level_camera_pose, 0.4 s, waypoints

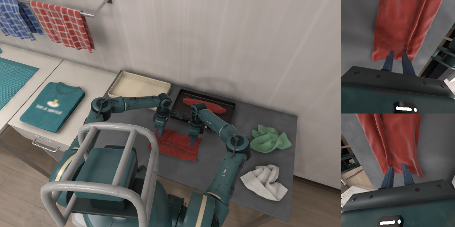R 87 1078 537, -12 93 -36, 27 37 89, 24. L -81 1076 592, -12 93 -35, -25 -37 -89, 23. Base. Camera 1122, -2 83 56, 100 3 0
R522770384488593464527537589024 L480769398488593465475463411023 B500500500

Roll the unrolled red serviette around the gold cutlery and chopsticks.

R524766390496599486529515595028 L482765404496599486473485405026
